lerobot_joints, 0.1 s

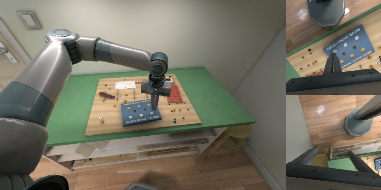R joints 17 109 11 120 -59 104 -147, 347 -492 317, 0 0 -100, 0 100 0, 128. L joints 98 23 -100 112 94 -80 89, 522 41 72, 1 -1 -100, -1 100 -1, 3. Torso joints 614. Base. Head 12 44. Camera 134 16 542, 70 16 -70, 22 -98 0
{"right_j1.pos": 17.0, "right_j2.pos": 109.0, "right_j3.pos": 11.3, "right_j4.pos": 119.8, "right_j5.pos": -58.8, "right_j6.pos": 104.3, "right_j7.pos": -147.1, "right_grip.pos": 100, "left_j1.pos": 98.3, "left_j2.pos": 22.8, "left_j3.pos": -100.0, "left_j4.pos": 112.3, "left_j5.pos": 93.8, "left_j6.pos": -80.4, "left_j7.pos": 89.1, "left_grip.pos": 3, "t1.pos": 613.9, "forward.pos": 0.0, "left.pos": 0.0, "turn_left.pos": 0.0, "pan.pos": 12.5, "tilt.pos": 44.3}

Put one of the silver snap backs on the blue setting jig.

{"right_j1.pos": 16.9, "right_j2.pos": 109.2, "right_j3.pos": 11.5, "right_j4.pos": 119.5, "right_j5.pos": -58.7, "right_j6.pos": 104.4, "right_j7.pos": -147.3, "right_grip.pos": 100, "left_j1.pos": 98.6, "left_j2.pos": 23.9, "left_j3.pos": -100.2, "left_j4.pos": 113.9, "left_j5.pos": 94.1, "left_j6.pos": -80.5, "left_j7.pos": 89.6, "left_grip.pos": 0, "t1.pos": 612.9, "forward.pos": -0.1, "left.pos": 0.1, "turn_left.pos": 0.0, "pan.pos": 12.4, "tilt.pos": 44.3}
